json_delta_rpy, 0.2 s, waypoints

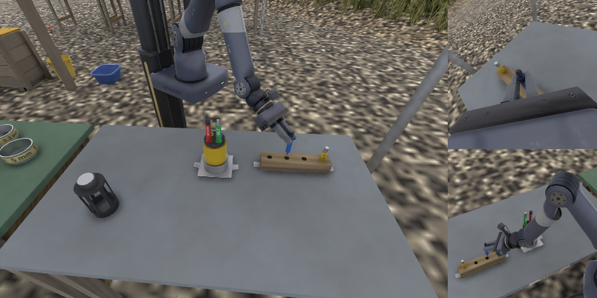R 628 -149 132, 84 -11 -53, -13 -99 0, 15. Base. Camera 767 -693 582, -44 58 -69, 80 59 -1

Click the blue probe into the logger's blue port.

{"arm": {"position": {"x": -20.1, "y": -7.0, "z": 28.4}, "rotation": {"roll": 0.0, "pitch": 0.0, "yaw": -13.0}, "grip": 0.00}, "base": {"forward": -0.1, "left": 0.2, "turn_left": 0.0}}
